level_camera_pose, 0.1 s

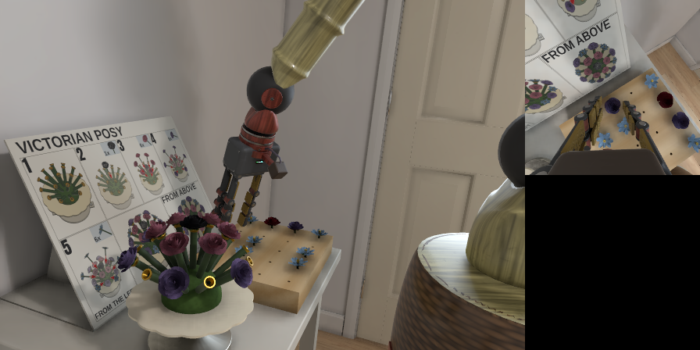R -39 302 802, -20 95 24, 78 0 63, 42. Base. Camera 390, 2 25 97, 100 -7 0
R490575450480595524578500563042 B500500500

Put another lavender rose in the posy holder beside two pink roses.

R490580451480595524577500563042
